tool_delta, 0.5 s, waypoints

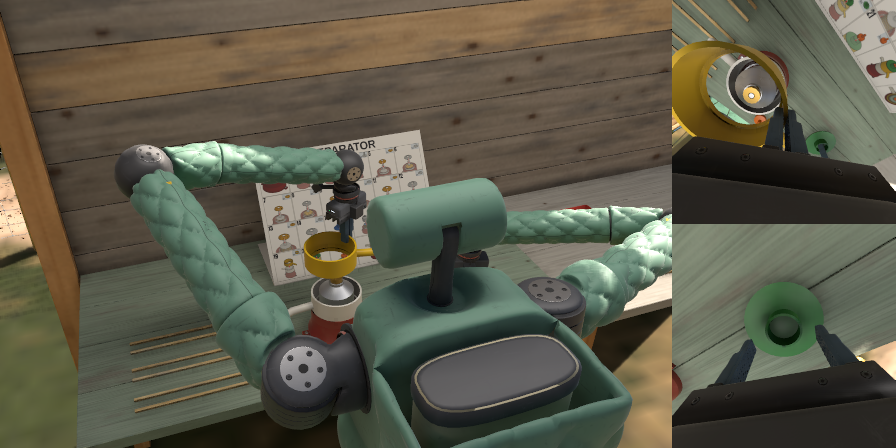R 342 1126 1400, -1 100 1, 100 1 2, 84. L 11 927 1385, 0 100 1, 65 0 76, 5. Base. Camera 1199, -1 54 84, 100 2 0

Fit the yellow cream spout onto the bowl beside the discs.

R500499500 L491505561500500489496 B500500500
